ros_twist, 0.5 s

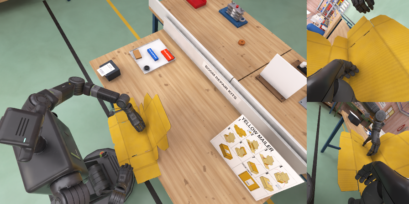R 195 -177 843, 16 11 -98, 59 79 19, 46, tips 15 16 124, 21 77 125, 4 77 125, -12 78 122, -27 80 110. L 409 66 817, 16 -1 -99, 1 100 -1, 78, tips 15 -1 125, 21 -95 126, 4 -93 125, -13 -94 122, -28 -95 107. Base. Camera 243 -389 2060, 26 39 -89, 85 -53 1

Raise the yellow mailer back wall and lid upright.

right_twist: {linear: {x: -0.020, y: -0.059, z: -0.089}, angular: {x: -0.17, y: 0.12, z: 0.00}}
right_gripper: {position: 0.046}
right_thumb: {thumb_x: 0.000, thumb_y: 0.000, thumb_z: 0.000}
right_index: {index_x: 0.000, index_y: 0.000, index_z: 0.000}
right_middle: {middle_x: 0.000, middle_y: 0.000, middle_z: 0.000}
right_ring: {ring_x: 0.000, ring_y: 0.000, ring_z: 0.000}
right_little: {little_x: 0.000, little_y: 0.000, little_z: 0.000}
left_twist: {linear: {x: 0.002, y: 0.001, z: 0.019}, angular: {x: -0.07, y: -0.01, z: -0.01}}
left_gripper: {position: 0.080}
left_thumb: {thumb_x: 0.000, thumb_y: 0.000, thumb_z: 0.000}
left_index: {index_x: 0.000, index_y: 0.004, index_z: 0.000}
left_middle: {middle_x: 0.000, middle_y: 0.000, middle_z: 0.000}
left_ring: {ring_x: 0.000, ring_y: 0.000, ring_z: 0.000}
left_little: {little_x: 0.000, little_y: 0.000, little_z: 0.000}
cmd_vel: {linear: {x: 0.000, y: 0.000}, angular: {z: 0.000}}
